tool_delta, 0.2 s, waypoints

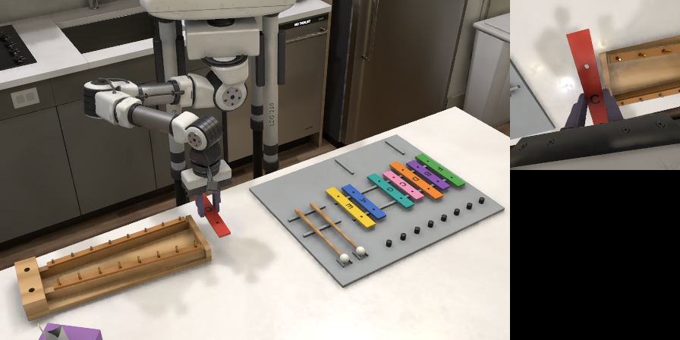R -116 927 1114, 0 100 0, -89 0 -45, 29. Base. Camera 1041, 0 59 81, 100 0 0

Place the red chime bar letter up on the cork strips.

R495539504500500501490
